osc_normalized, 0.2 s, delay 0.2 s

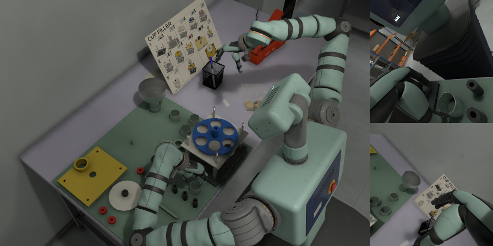R 475 -239 1096, 0 0 -100, 100 0 0, 81, tips 13 -10 103, 18 89 104, 3 90 105. L 364 102 836, 0 0 -100, 70 71 0, 39, tips 13 -4 104, 13 -74 105, 5 -36 62. Base. Camera -29 643 1993, 40 -49 -78, -78 -62 -1

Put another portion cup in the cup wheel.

[0.000, 0.000, 0.000, 0.000, 0.000, 0.000, -1.00, 0.000, 0.000, 0.000, 0.000, 0.000, 0.000, 0.000, 0.000, 0.000, 0.001, 0.001, -0.006, 0.000, 0.000, 0.000, 0.04, 0.000, 0.000, 0.000, 0.000, 0.000, 0.000, 0.000, 0.000, 0.000, 0.000, 0.000, 0.000]
